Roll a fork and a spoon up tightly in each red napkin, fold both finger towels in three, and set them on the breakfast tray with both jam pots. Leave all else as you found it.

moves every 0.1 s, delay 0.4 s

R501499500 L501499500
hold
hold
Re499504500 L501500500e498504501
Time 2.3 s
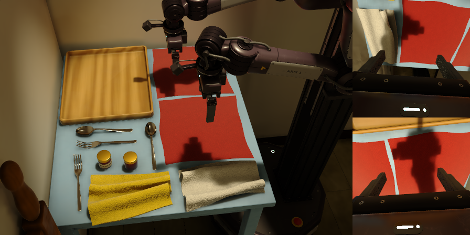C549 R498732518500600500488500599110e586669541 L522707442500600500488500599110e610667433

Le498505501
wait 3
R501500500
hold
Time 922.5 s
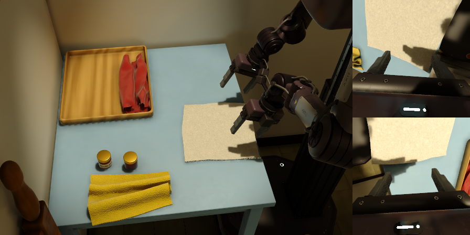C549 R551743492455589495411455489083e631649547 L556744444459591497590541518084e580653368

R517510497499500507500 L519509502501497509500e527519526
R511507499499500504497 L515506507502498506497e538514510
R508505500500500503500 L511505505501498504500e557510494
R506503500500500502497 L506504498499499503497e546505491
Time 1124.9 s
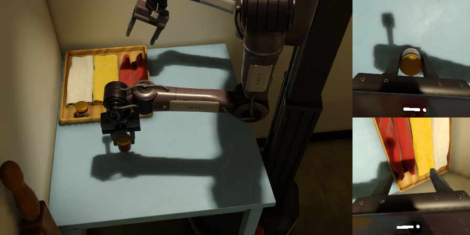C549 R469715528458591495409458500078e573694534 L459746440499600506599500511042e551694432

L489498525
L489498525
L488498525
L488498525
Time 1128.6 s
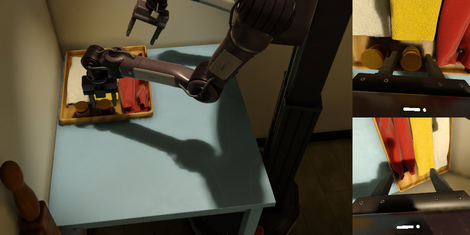C549 R469715528458591495409458500078e573694534 L439750483500600506599500511059e523688445

L514477492499500502510
L517479490499500503500
L521481488499500504507
L524484487499499505500
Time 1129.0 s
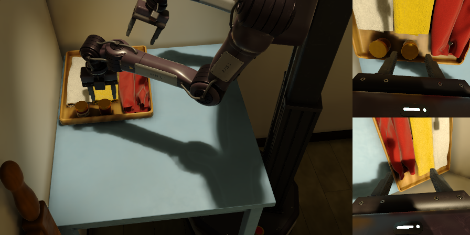C549 R469715528458591495409458500078e573694534 L440741481499600506599500511059e525689443

L526487487499499506504
L523491489499500505500
L518494491499500504500
L510497496
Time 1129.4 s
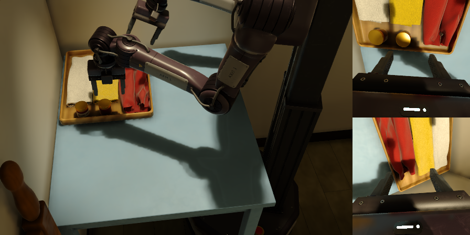C549 R469715528458591495409458500078e573694534 L448730477494600505599505511076e532692436

hold
L500499500500500500500
hold
R502499500500500500504 L502499499500500500503
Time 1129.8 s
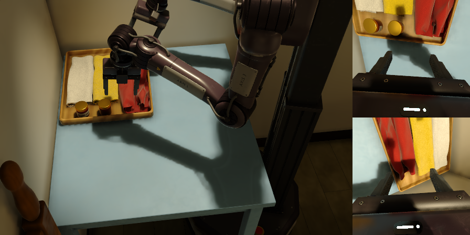C549 R469715528458591495409458500078e573694534 L457725472486599504598513512080e541694427

R505499499 L507498497500501501500
R509499499500500500508 L513496494499501502506
R513498499 L519494492498502502500
R516497498499501500512 L524493489498503502505
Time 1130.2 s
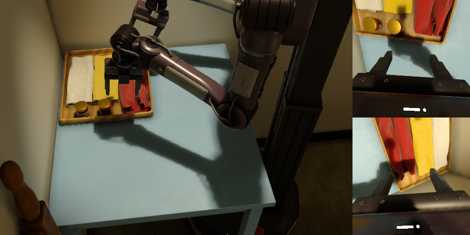C549 R469715528458591495409458500078e573694534 L458725472486599504598514512080e542694426

R517498498499502500500 L526492488498503503500
R517498498499501500505 L527491488498503503504
R517498499500501500500 L527492488498503503500
R517498499500501500504 L527492488498503503504
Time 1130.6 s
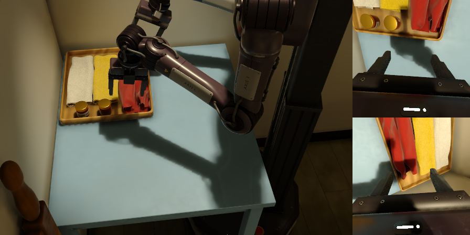C549 R472715528458591495409458500086e576693533 L462724469484599502598516510086e545694422

R518498499499501500500 L527492488498503503500
R518498498499501500504 L527491488498503503505
R517498498500501500500 L527491489498503503500
R517498499500501500504 L527492489498503503504
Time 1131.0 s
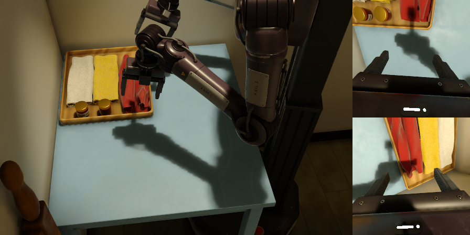C549 R479714527458591495409458503095e583692533 L474720464479598500598521505095e554692410

R517498499499502500500 L526492489498503503500e509481469
R516499499 L524492490498503502500e507481473
R510499499 L515495493498502501500e511491490
Le518502510
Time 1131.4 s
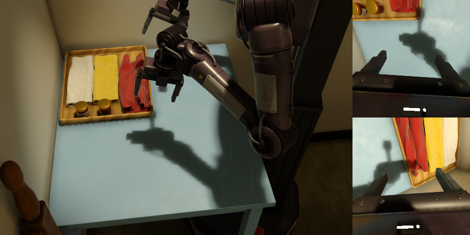C549 R486713526458591495409458504103e591690535 L484717459475597499597525500104e560686396

L500500501500500500500e521508521
Le521508524
Le519508525
Le517507527
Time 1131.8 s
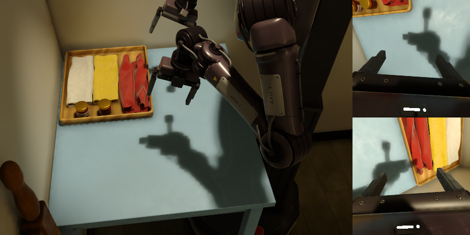C549 R492713526458591495409458506107e597688538 L495713455470595497595529495108e564679385

Le516507529
Le514507530
Le512506532
Le511505534
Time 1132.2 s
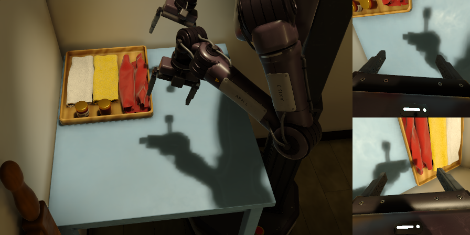C549 R492713526458591495409458506107e597688538 L494714455471596497595529495108e573682395

R502500500500500500503 L502499500e509503531
R505499500 L507498498e510499520
R507499499 L511496495499501501500e514497529
R506499499 L509497496e511498528
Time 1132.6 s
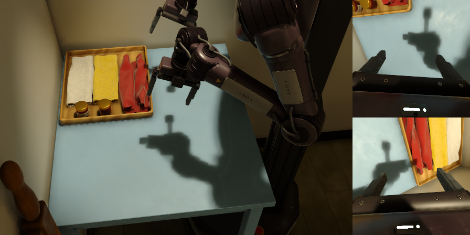C549 R492713526458591495409458506107e597688538 L495714455470595497595529495108e579685408

L504499499e504499514
Le500500503
hold
hold
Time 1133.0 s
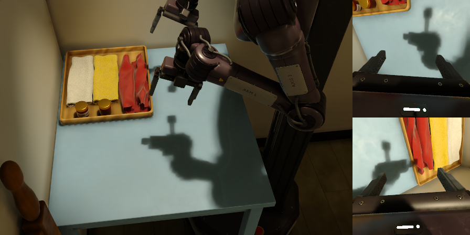C549 R493713526458591495409459506110e598687539 L496713454470595497595530495108e584685421

hold
hold
hold
hold
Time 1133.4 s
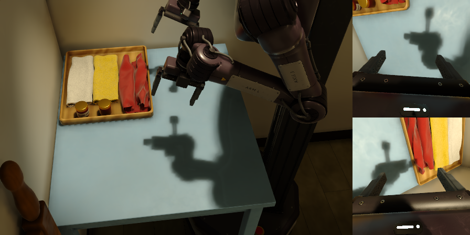C549 R494713526458591495409458506110e599687539 L498713454470595496595530494108e585685424

hold
hold
hold
hold
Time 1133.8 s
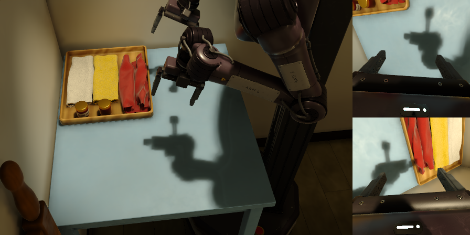C549 R494713526458591495409458506110e599687539 L498713454470595496595530494108e585685424

hold
hold
hold
hold
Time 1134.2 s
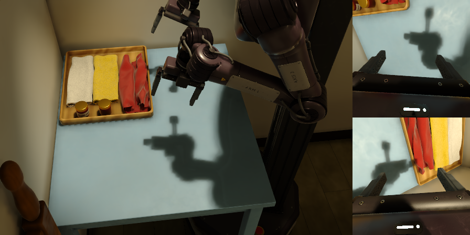C549 R494713526458591495409459506110e599687539 L498713453470595497595530494108e585685424

hold
hold
hold
hold
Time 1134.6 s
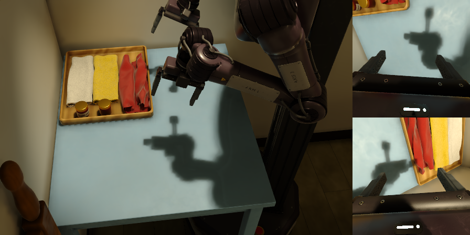C549 R494713526458591495409458506110e599687539 L498713453470595496595530494108e585685424

done
